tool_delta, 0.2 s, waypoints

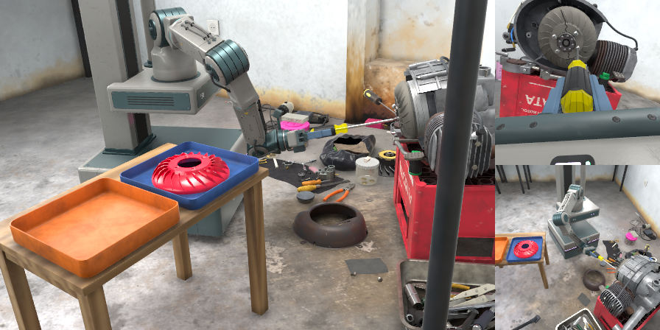R 214 597 1515, 98 -18 -12, -17 -33 -93, 31. Base. Camera 952, -2 42 91, 100 6 0

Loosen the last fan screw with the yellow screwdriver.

R501504501499500430490 B500500500
